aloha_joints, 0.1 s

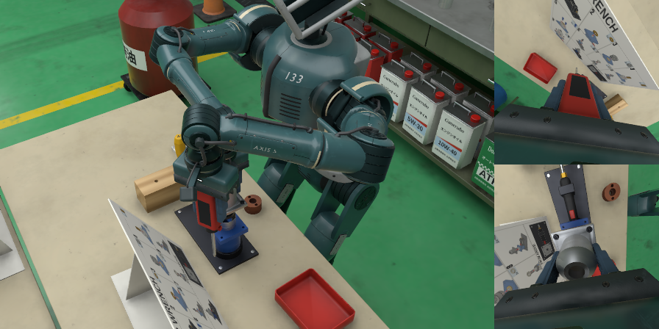R joints 108 -9 -96 80 -71 85 -2, 368 139 216, -1 -1 -100, -100 0 1, 58. L joints 127 45 -107 77 115 -106 61, 488 299 372, -3 -1 -100, 49 -87 0, 42. Torso joints 403. Base. Camera 807 954 1163, -39 -62 -68, -85 53 -1
[2.221, 0.789, -1.870, 1.351, 1.998, -1.854, 1.065, 0.38, 1.880, -0.165, -1.679, 1.403, -1.236, 1.476, -0.038, 0.53, 0.403, 0.000, 0.000, 0.000]

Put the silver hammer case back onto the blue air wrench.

[2.223, 0.789, -1.870, 1.351, 1.999, -1.856, 1.066, 0.24, 1.841, -0.165, -1.716, 1.424, -1.271, 1.433, -0.024, 0.39, 0.403, 0.000, 0.000, 0.000]
